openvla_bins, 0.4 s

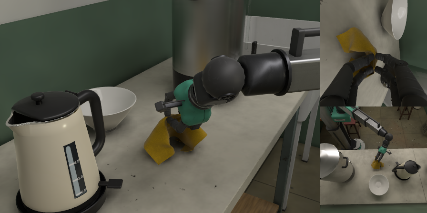R 39 23 811, -28 30 91, -28 -94 22, 0, tips 18 -4 146, 18 11 146, -18 8 147, -18 -7 146. Camera 479, -3 -90 -44

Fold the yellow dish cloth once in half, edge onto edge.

133 173 107 82 172 134 0 128 128 128 128 128 128 128 128 128 128 128 128
